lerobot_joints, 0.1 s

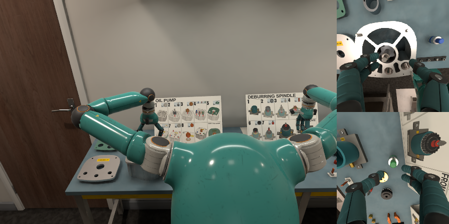R joints 85 77 -79 61 101 -83 10, 534 -514 121, 0 -1 -100, 99 -14 0, 37, tips 0 -28 145, 12 27 147, -12 27 147. L joints 93 91 -72 121 -78 87 -47, 390 315 198, 3 3 -100, -14 -99 -4, 66, tips 0 45 146, 12 -38 146, -12 -38 147. Torso joints 470. Base. Camera -548 144 828, 88 7 -46, 4 -100 -6
{"right_j1.pos": 84.9, "right_j2.pos": 76.8, "right_j3.pos": -79.0, "right_j4.pos": 60.6, "right_j5.pos": 100.8, "right_j6.pos": -82.7, "right_j7.pos": 9.8, "right_grip.pos": 30, "right_thumb_x.pos": 0.0, "right_thumb_y.pos": -27.6, "right_thumb_z.pos": 145.4, "right_index_x.pos": 11.5, "right_index_y.pos": 26.8, "right_index_z.pos": 146.5, "right_middle_x.pos": -11.5, "right_middle_y.pos": 26.8, "right_middle_z.pos": 146.5, "left_j1.pos": 92.8, "left_j2.pos": 91.1, "left_j3.pos": -71.6, "left_j4.pos": 121.2, "left_j5.pos": -78.5, "left_j6.pos": 87.4, "left_j7.pos": -46.5, "left_grip.pos": 52, "left_thumb_x.pos": 0.0, "left_thumb_y.pos": 45.1, "left_thumb_z.pos": 145.6, "left_index_x.pos": 11.5, "left_index_y.pos": -37.8, "left_index_z.pos": 146.5, "left_middle_x.pos": -11.5, "left_middle_y.pos": -38.4, "left_middle_z.pos": 146.6, "t1.pos": 469.9, "forward.pos": 0.0, "left.pos": 0.0, "turn_left.pos": 0.0}

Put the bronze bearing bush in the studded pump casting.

{"right_j1.pos": 84.9, "right_j2.pos": 76.8, "right_j3.pos": -79.0, "right_j4.pos": 60.7, "right_j5.pos": 100.8, "right_j6.pos": -82.7, "right_j7.pos": 9.9, "right_grip.pos": 30, "right_thumb_x.pos": 0.0, "right_thumb_y.pos": -28.0, "right_thumb_z.pos": 146.0, "right_index_x.pos": 11.5, "right_index_y.pos": 27.4, "right_index_z.pos": 147.0, "right_middle_x.pos": -11.5, "right_middle_y.pos": 27.4, "right_middle_z.pos": 147.0, "left_j1.pos": 94.4, "left_j2.pos": 81.8, "left_j3.pos": -71.0, "left_j4.pos": 117.8, "left_j5.pos": -79.1, "left_j6.pos": 89.3, "left_j7.pos": -42.9, "left_grip.pos": 48, "left_thumb_x.pos": 0.0, "left_thumb_y.pos": 40.1, "left_thumb_z.pos": 145.3, "left_index_x.pos": 11.5, "left_index_y.pos": -38.2, "left_index_z.pos": 146.5, "left_middle_x.pos": -11.5, "left_middle_y.pos": -38.0, "left_middle_z.pos": 146.5, "t1.pos": 469.7, "forward.pos": 0.0, "left.pos": 0.1, "turn_left.pos": 0.0}
